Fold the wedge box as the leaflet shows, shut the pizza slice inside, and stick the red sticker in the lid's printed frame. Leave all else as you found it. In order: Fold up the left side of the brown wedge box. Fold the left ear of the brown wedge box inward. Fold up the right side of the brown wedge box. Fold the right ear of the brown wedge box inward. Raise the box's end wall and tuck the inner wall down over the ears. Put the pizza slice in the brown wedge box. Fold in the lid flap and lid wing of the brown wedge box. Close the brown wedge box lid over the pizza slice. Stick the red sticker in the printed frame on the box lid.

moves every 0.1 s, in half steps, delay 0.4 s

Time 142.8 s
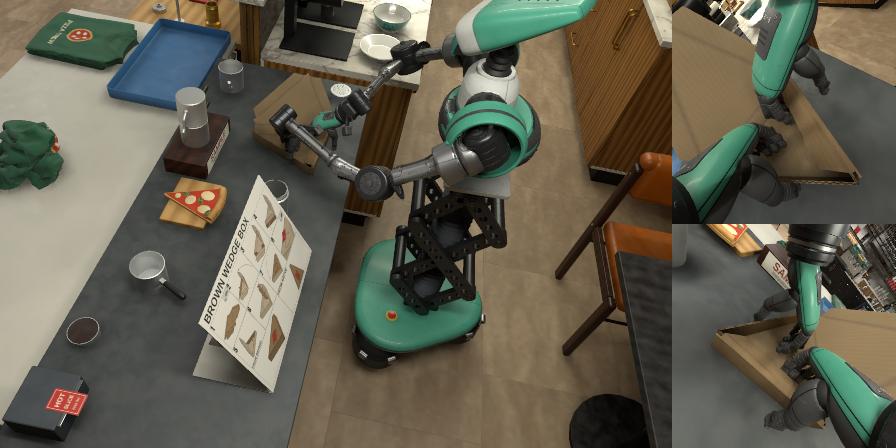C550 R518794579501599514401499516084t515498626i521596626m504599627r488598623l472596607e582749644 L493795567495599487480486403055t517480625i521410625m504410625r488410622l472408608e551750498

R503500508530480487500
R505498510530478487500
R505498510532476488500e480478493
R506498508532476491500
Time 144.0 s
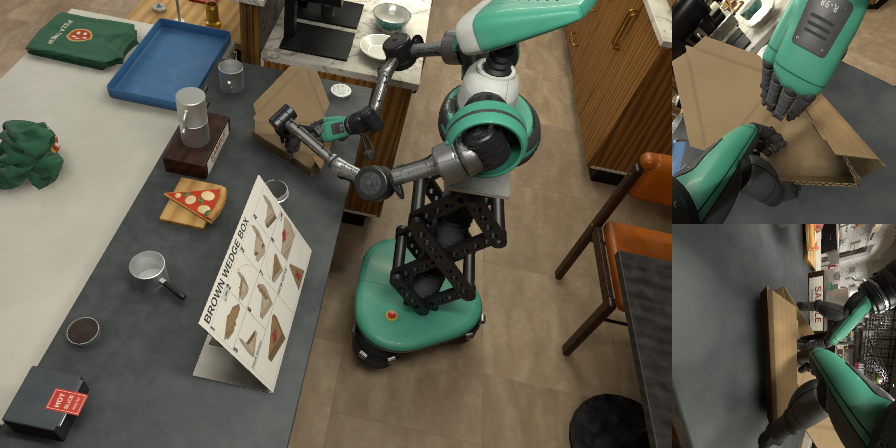C550 R522792585489574567405511472096t515488623i521606624m504606625r487607622l472604602e575741642 L493795567495599487479486403055t517480625i521410625m504410625r488410622l472408608e551750498

R494496513512462492500
R494498513510462495500
R492498512504460498500
R489502512500460500500i500499500
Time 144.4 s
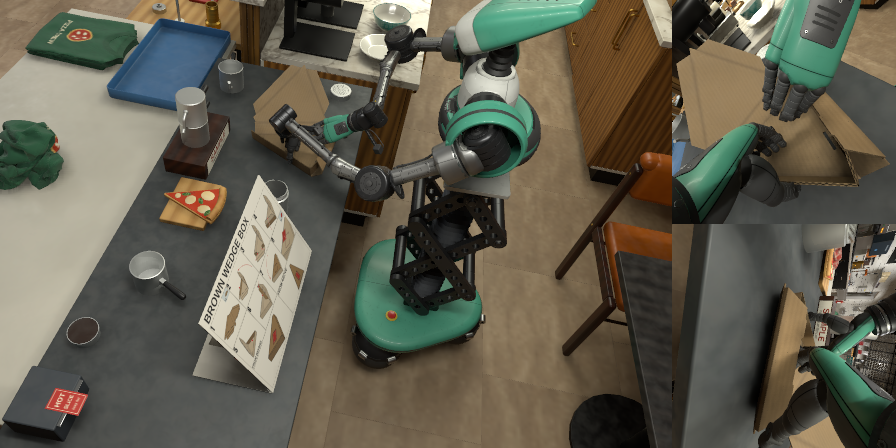C550 R522790587474568569417520449096t515488623i521606624m504606625r487607622l472604602e576735648 L493795567495599487479486403055t517480625i521410625m504410625r488410622l472408608e551750498

R488502511496462502500
R486504509494462500500
R485504508493462502500
R482504505492466501500
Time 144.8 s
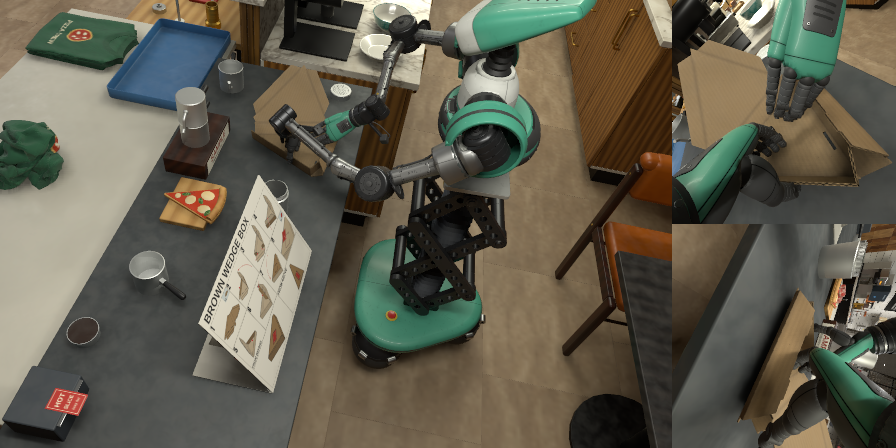C550 R520789589457565563434525429096t515488623i521606624m504606625r487607622l472604602e581730656 L493795567495599487479486403055t517480625i521410625m504410625r488410622l472408608e551750498

R482504505490470499500
R483504501489478498500i500499500
R486504498491486498500i500498501
R490502494497492497500i500498501
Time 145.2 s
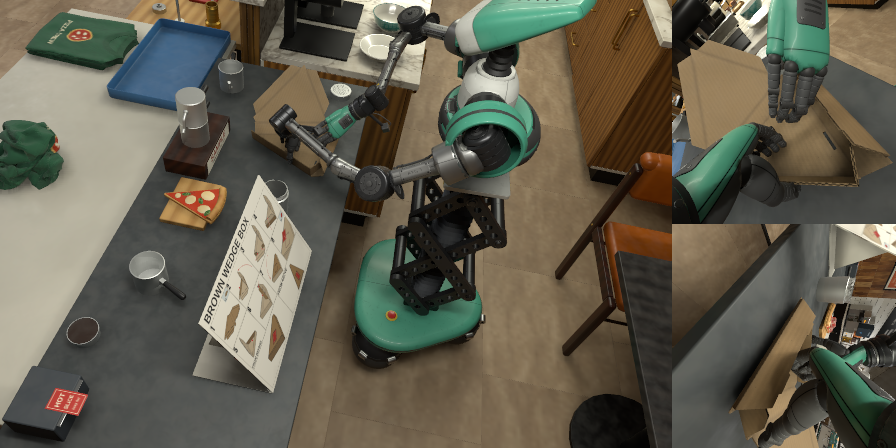C550 R517790590442566548454522414096t515488623i521605624m504606625r487607622l472604602e588727663 L493795567495599487479486403055t517480625i521410625m504410625r488410622l472408608e551750498

R491502492501496498500i500501500e488490495
R492500491
R494500492500498500500
R495502496
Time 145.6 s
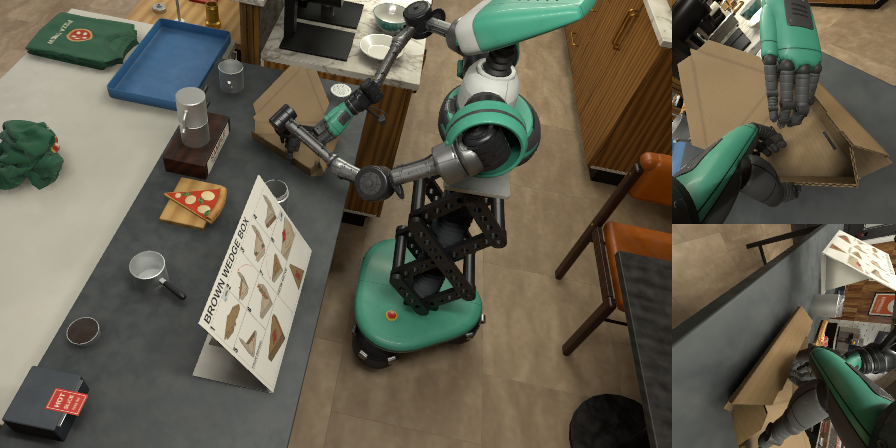C550 R515790589437569535467517407096t515488623i521604624m504606625r487607622l472604602e590725664 L493795567495599487479486403055t517480625i521410625m504410625r488410622l472408608e551750498

Ri500501500
hold
hold
hold
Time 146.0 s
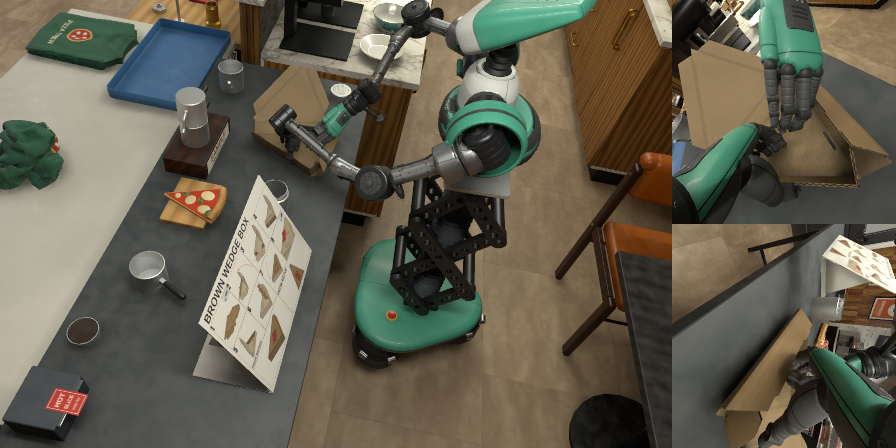C550 R514790587437569535468518407096t515488623i521605624m504606625r487607622l472604602e588724663 L493795567495599487479486403056t517480625i521410625m504409625r488410622l472408608e551750498

hold
R496504502
hold
hold
R497502503
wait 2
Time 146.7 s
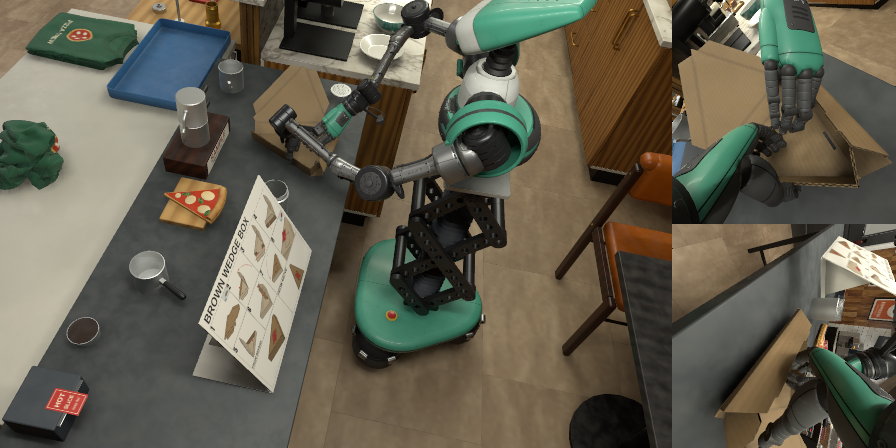C550 R514790587437569535468518407096t515488623i521606624m504606625r487607622l472604602e588724663 L493795567495599487479486403056t517480625i521410625m504410625r488410622l472408608e551750498

Re504510501
Ri501500500e513528501
R497502503501500498500e521544500
Re525550498
Re527552497
Re527552494
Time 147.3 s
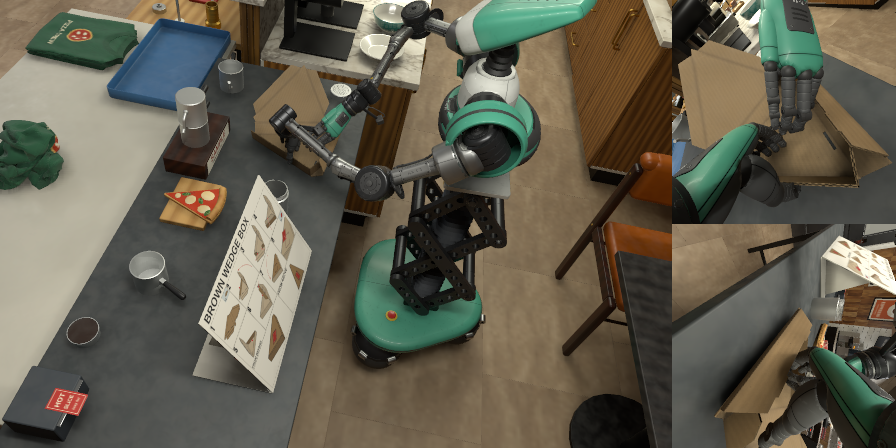C550 R514791587437569535468518407096t515488623i521606624m504606625r487607622l472604602e589726663 L493795567495599487479487403056t517480625i521410625m504410625r488410622l472408608e551750498

Re529552491
Re529550488
R497500503e528546487 Lt501496500m499498501
R505480504502500504500i499500500e522526496 L500518497t500499500i500499500m500499500
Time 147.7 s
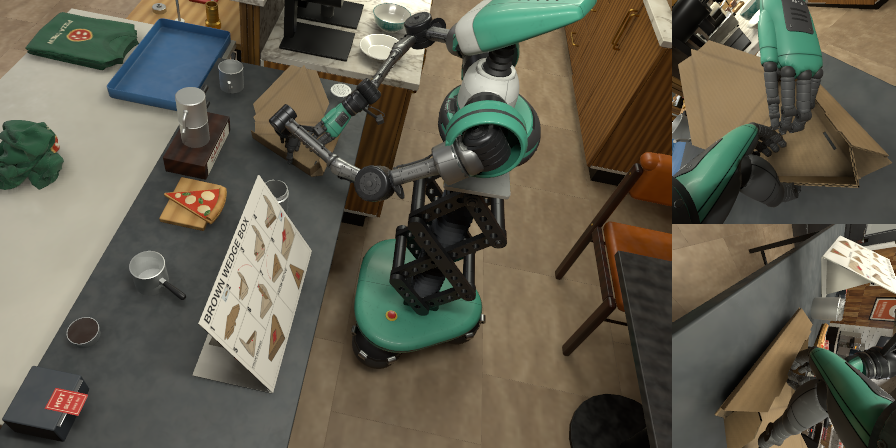C550 R514790587437570535469518407096t515488623i521606624m504606625r487607622l472604602e594736663 L493795567495599487479486403056t517480625i521410625m504410625r488410622l472408608e551750498

R513454503501498508500 L498518493t500501500
R533436505494496516500 Lt500501500r500498500l500499500
R555438511487492521500 L498518490t501502500i500498500m500498500r500497500l500498499
R576464519483488522500 L498516490t501502500i500497500m500497500r500497500l500497499
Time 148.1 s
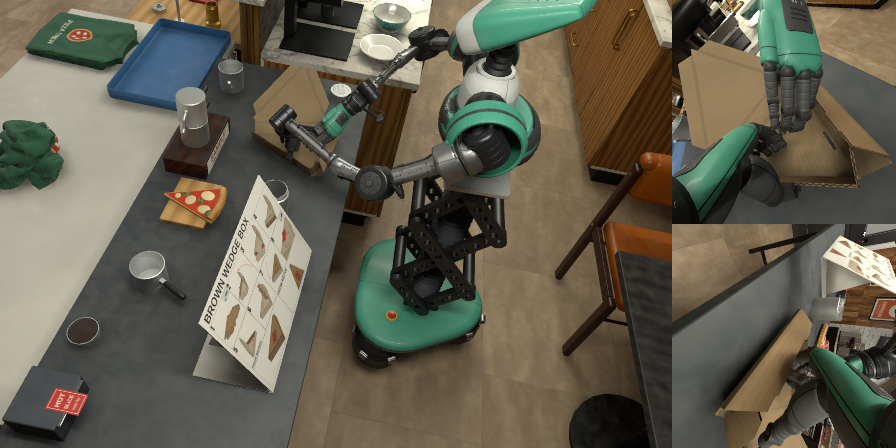C550 R514789587437569535469518407096t515488623i521606624m504606625r487607622l472604602e599745661 L493795567495599487479486403056t516481625i521410625m504409625r488410622l472408608e551750498

R587492528482482524500 L498516490t501506500i499495501m499495501r500495500l500496498
R575520539479476521500 Lt500519499i499490500m499490501r500491500l500493497
R553534546480470517500 Lt500525498i499489500m499488501r500491500l500493497
R527540548484466512500 L503518497493494499500t499519498i499490498m499486500l499495498
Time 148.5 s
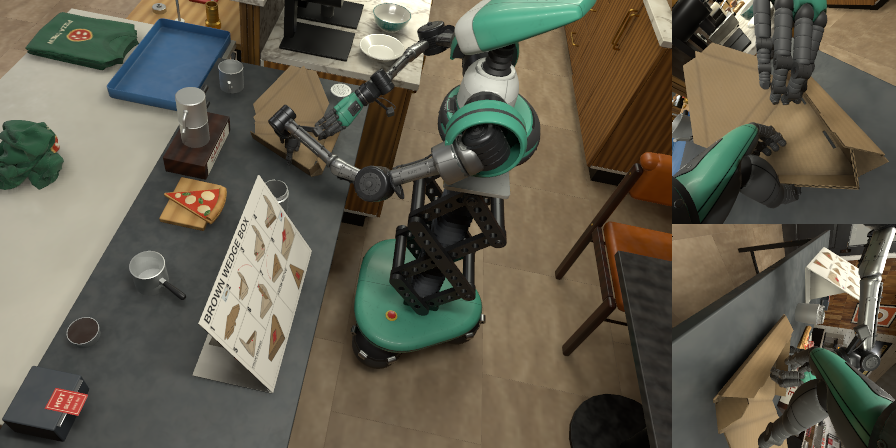C550 R524778589427563527472507404096t515488623i521606624m504606625r487607622l472604602e611739669 L493795566495599487480486403062t516483625i522407625m505406624r488407622l473408608e551750497

R514538544489466509500 L504518498493488499500t499506499m499486500r500499500l500499500
R504534541496464507500 L507518498493482499500t499498500i500501500m499484499r500502500
R495526536503462505500 L507518498494480498500i501500500m499484500r500504500
R484518531508460507500e485498502 L507518498494480498500i500499500m498483500r500504500
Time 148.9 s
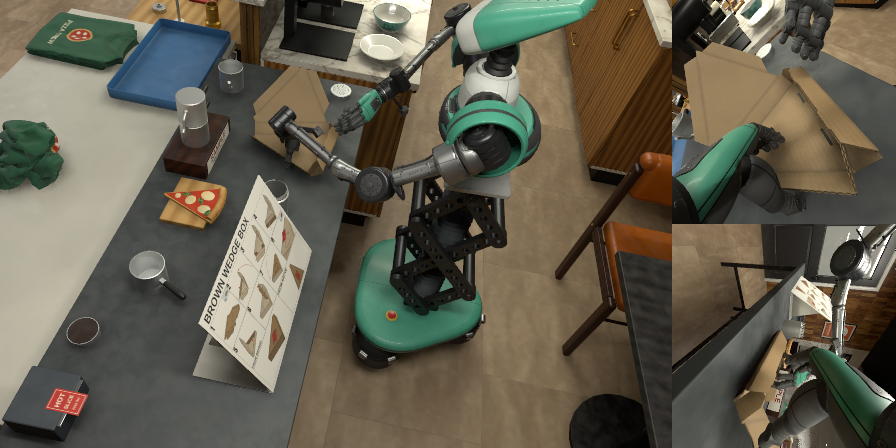C550 R535782596416555504490492401096t515488623i521606624m504606625r487607622l472604602e630726676 L493795565495599487481486403092t516506624i521395625m504402625r487398622l472401605e551750496

R479514530509460505500e480510498 L508520499494480498500t500499500m498483499
R479516521512462505500 L508520499493480496500i500499499
R477514514513464506500 L508520499491480498500i500502499
R476514497516466509500 L508520499491480498500i500504500m499493499
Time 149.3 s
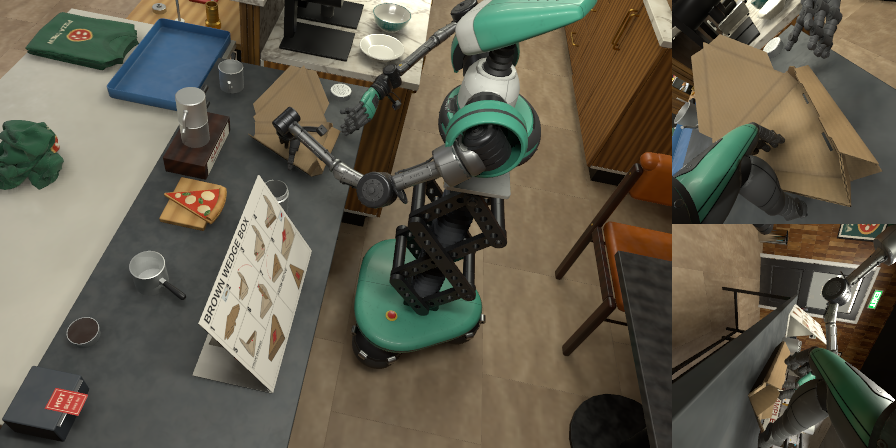C550 R535786602415550482517492402096t515488623i521606624m504606625r487607622l472604602e631725676 L494794565497599487493487401091t515504624i521400626m505397625r488401622l473402605e553753493

R475512483519468512500 L510520498493480496500i500503500m499497500
R476510460522478514500 L508518497491480495500m499501501
R479508445523496513500 L507518498491480495500t500498500m499508502
R486504437522508511500 L508518499490478496500m499514503
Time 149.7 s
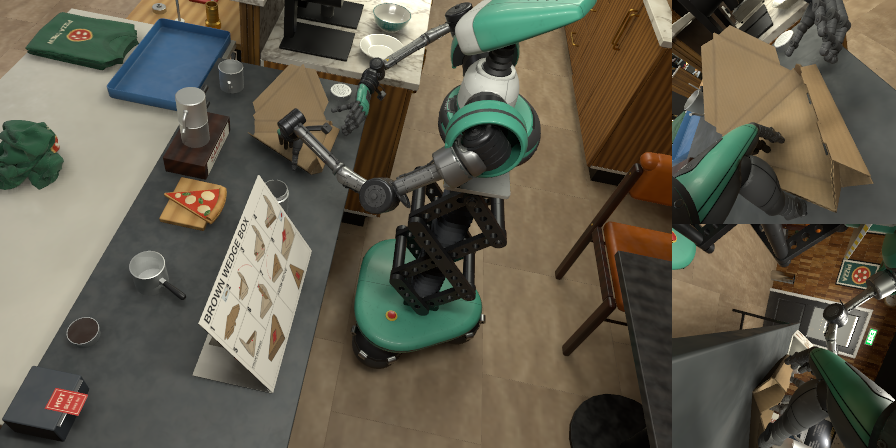C550 R531789604420548465541502409096t515488623i521606624m504606625r488607622l472604602e626730675 L496795565499599487506487401095t515503624i521401625m504385623r488402622l473402605e555755491

R490498438520514510500 L510518498493478496500
R494496455515510508500 L511518496493478496500m498514503
R496494475 L510518495493478496500
L507518495493482496500
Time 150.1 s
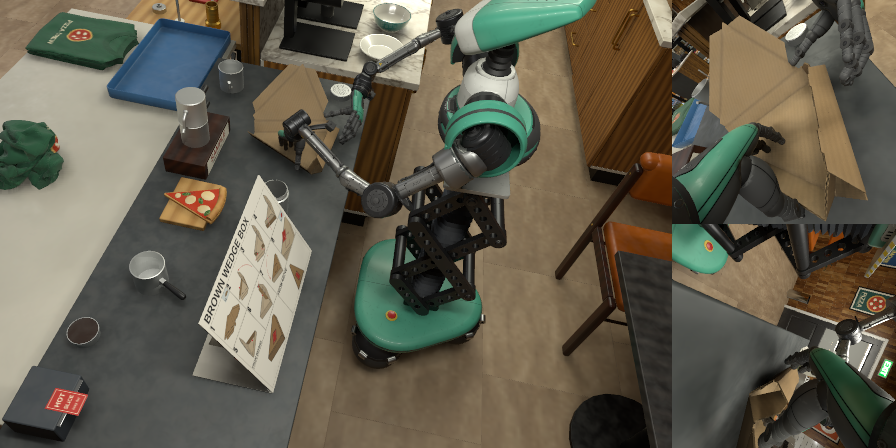C550 R527791594418546467547520414096t515487623i521606624m504606625r487607622l472604602e619733673 L497795565502599487519487403095t511503624i521403625m506384623r488402622l473402605e557757490

Lt505494501i500502500m498507502r500502500l500498499
L504518495493494496500t505488502i500505501m498508503
Lt505482502i500507501m498510503
Lt505486502i500505501m498509503l499498499
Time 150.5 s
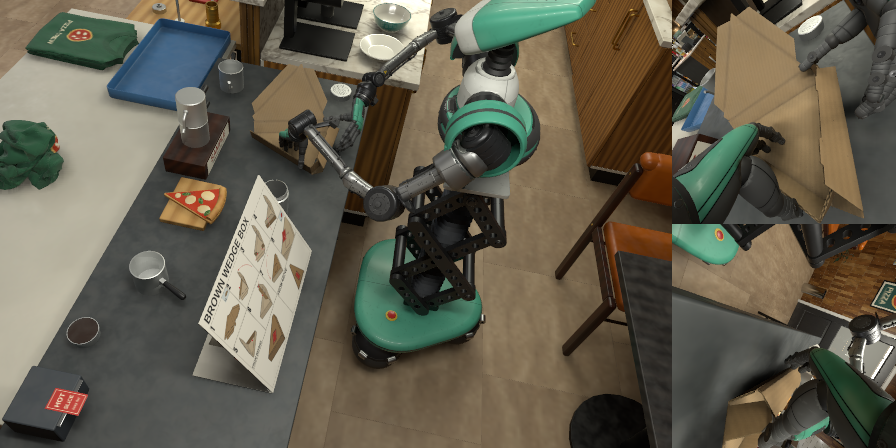C550 R526790588415545473542527413096t515487623i521606624m504606625r487607622l472604602e616733673 L499795566504599488531487406092t510502624i521403625m506388623r488402622l473402605e558759488

Lt505492501i500501500m498509503
Lt504499500i500497499m498508502l500498499
R499500504500502500500 Lt504501500i500496499l500498499
R503494518503504497500 Lt504502500i500496499m498507502
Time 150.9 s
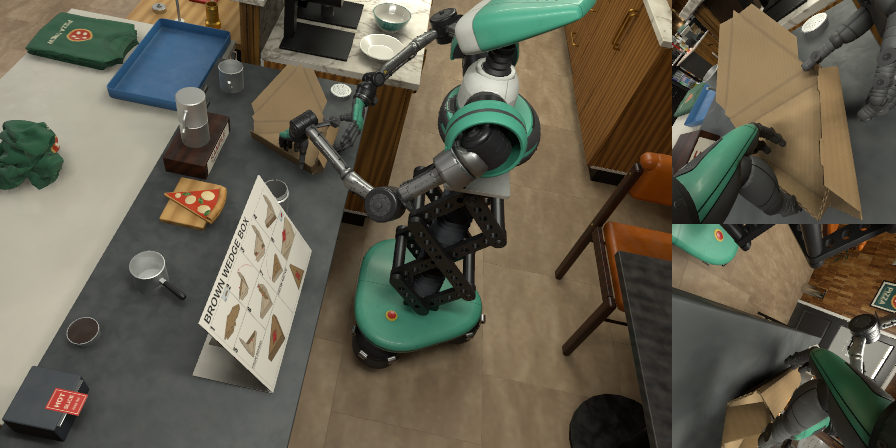C550 R526790588415545473542527413096t515487623i521606624m504606625r487607622l472604602e616733673 L499794565504599488532487406081t511495625i521409626m506387623r488404622l472400604e559759488

R509486535508504494500 Lt504502500i500497500
R513488552505504488500 Lt503502500
R514496560499504483500
R511508560490506475500
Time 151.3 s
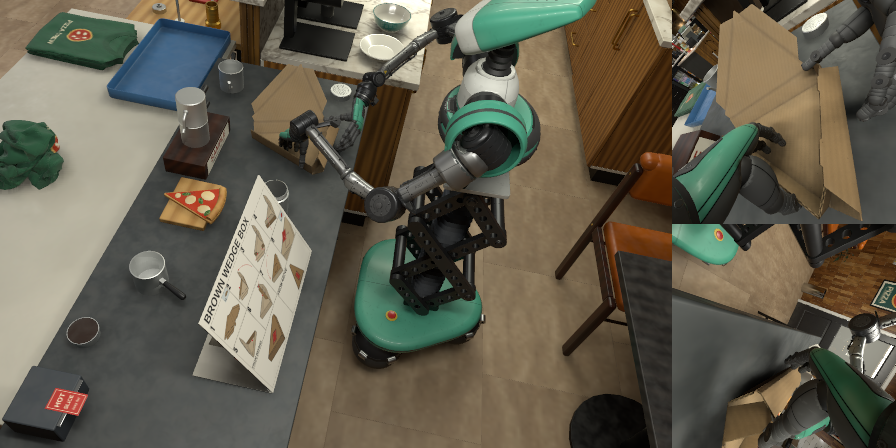C550 R527790590415546475541527413096t515487623i521606624m504606625r487607622l472604602e616732673 L499795565504599488532487406084t512496624i521406625m506388623r488404622l472397603e559759488

R506514551483504471500 Lt503501500
R498518538477498472500 Li500499500
R491518529477490475500
R482518514480480477500
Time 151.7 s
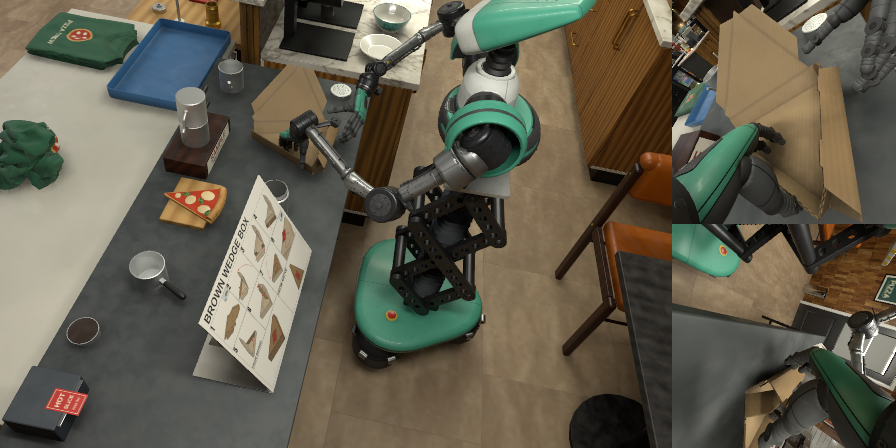C550 R530789601420555477541523412096t515487623i521606624m504606625r487607622l472604602e621726676 L499795566504599488532487406087t512498624i521404626m506388623r488404622l472397603e559759488

R477514499482476481500
R476510482488480489500
R478506470495488496500
R485502463503500500500
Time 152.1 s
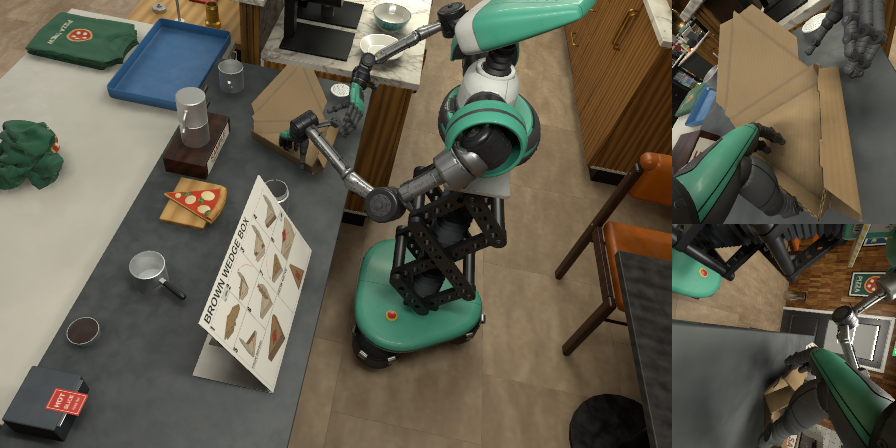C550 R529793606433565464549502413096t515487623i521606624m504606625r488607622l472604602e619730674 L499795565504599488532487406088t511499624i521404626m506388623r488404622l472397603e559759488

R492498461506510502500
R496496462509516508500
R499494465512518511500 Lt503500501
R499494465514518512500t499503501
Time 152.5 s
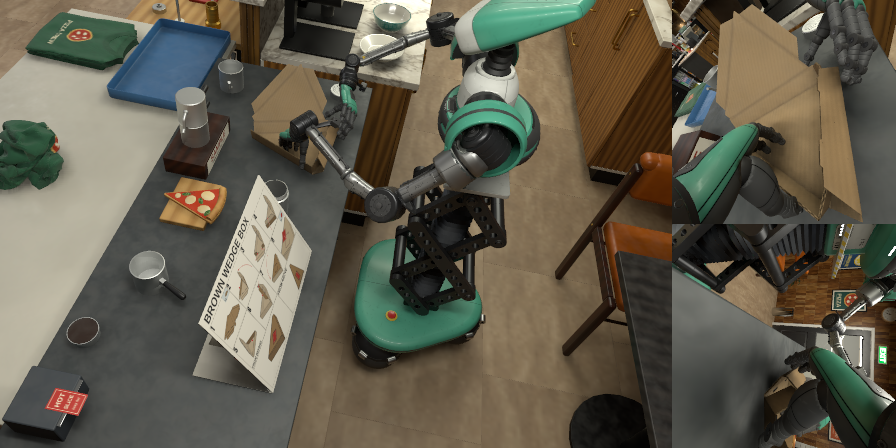C550 R526794601440566454557495418096t515487623i521606624m504606625r487607622l472604602e611736671 L499795565504599488532488406088t512499624i521404626m506388623r488404622l472397603e559759488

R499496467512516511500t499504501
R500496476508510509500 Lt504496501i500501500
Rt498506502 Lt504489501i500504501m498508503
Rt497506502 Lt504482500i500508501m498510503l500501500
